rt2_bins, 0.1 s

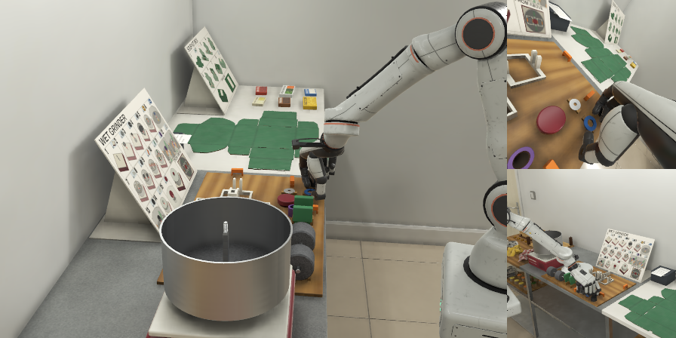R 551 -274 794, 0 0 -100, 51 -86 0, 27, tips 23 33 155, 24 100 157, 9 62 106, -14 57 94, -31 55 84. Base. Camera 266 1207 1541, 27 -87 -41, -95 -30 1

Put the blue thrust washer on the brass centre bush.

0 128 128 128 128 128 128 205 128 128 128 128 128 128 128 128 128 128 128 128 128 128 128 128 128 128
